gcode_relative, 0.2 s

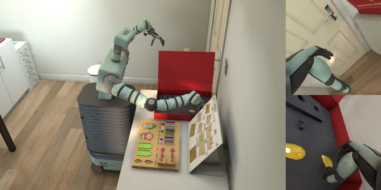R 751 -195 17, 11 -14 -98, 77 64 -1, 21, tips 14 16 91, 14 62 92, 5 37 63. L 360 433 246, 0 0 -100, -100 0 0, 81, tips 13 11 103, 18 -89 104, 4 -89 105. Base. Camera 566 -1686 1266, -13 80 -59, 99 14 -4

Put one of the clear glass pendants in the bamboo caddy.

T1 G91 G1 X1.0 Y-0.5 Z-12.7 A0.2 B-0.3 C1.0 S20.6
